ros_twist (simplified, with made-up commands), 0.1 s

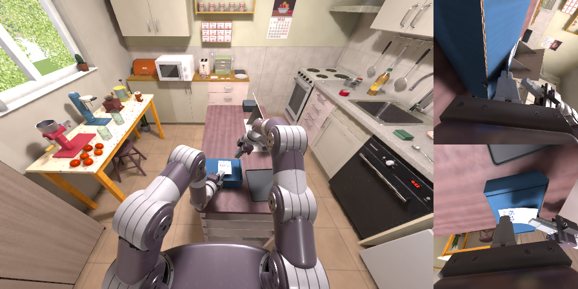R 573 -122 1035, 2 38 -92, -100 5 0, 0. L 496 -32 977, 83 -47 -31, 34 -2 94, 0. Base. Camera 25 -2 1643, 72 0 -69, -1 -100 0

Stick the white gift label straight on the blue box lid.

right_twist: {linear: {x: 0.032, y: 0.191, z: -0.073}, angular: {x: 0.00, y: 0.00, z: 0.00}}
right_gripper: {position: 0.000}
left_twist: {linear: {x: 0.000, y: 0.000, z: 0.000}, angular: {x: 0.00, y: 0.00, z: 0.00}}
left_gripper: {position: 0.000}
cmd_vel: {linear: {x: 0.000, y: 0.000}, angular: {z: 0.00}}
